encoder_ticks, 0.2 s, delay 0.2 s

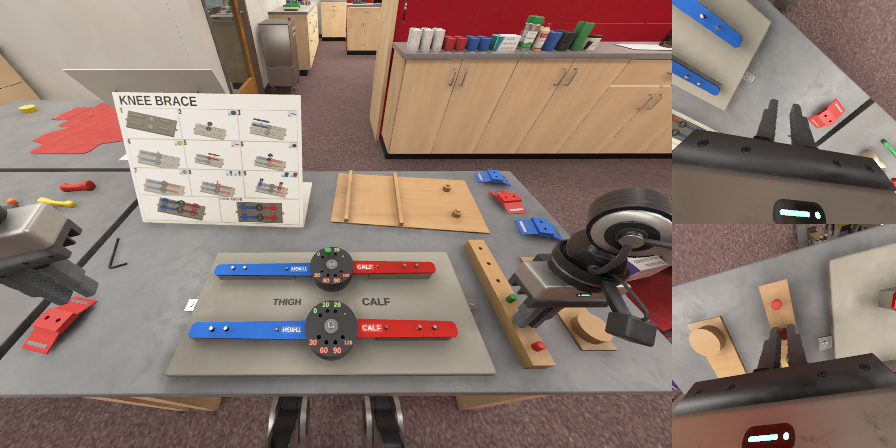R joints 71 87 -84 134 -94 86 -133, 260 -323 44, -14 0 -99, 0 100 0, 10. L joints 112 98 -98 137 -82 101 -116, 259 350 150, 0 0 -100, -39 92 0, 18. Torso joints 336. Base. Head 0 47. Camera 120 0 429, 68 0 -73, 0 -100 0
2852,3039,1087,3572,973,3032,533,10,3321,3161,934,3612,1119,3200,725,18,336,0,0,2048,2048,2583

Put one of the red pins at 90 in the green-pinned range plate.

2871,3046,1111,3580,1003,3061,532,0,3321,3161,934,3612,1118,3199,725,18,336,0,0,2048,2048,2582
